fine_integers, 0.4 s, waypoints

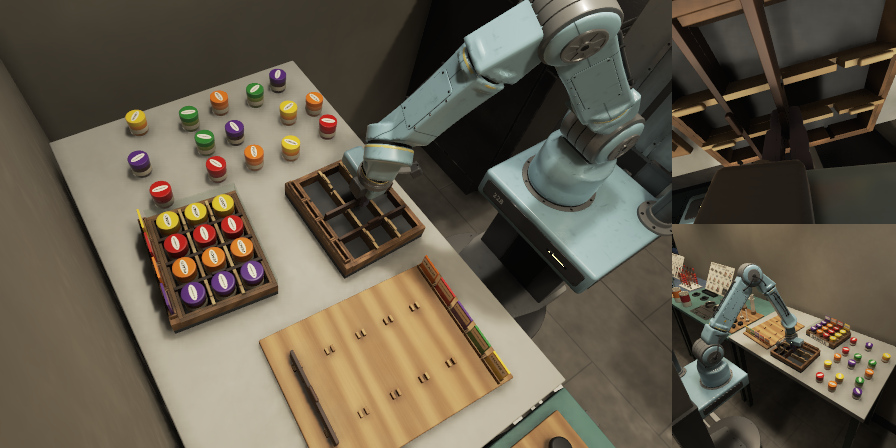R 483 -173 57, 2 -15 -99, -1 -99 15, 5. Base. Camera 911 247 861, -36 -41 -84, -83 54 9
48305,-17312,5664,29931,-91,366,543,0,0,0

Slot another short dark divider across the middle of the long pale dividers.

48103,-17479,5295,31126,-108,377,1,2,2,1
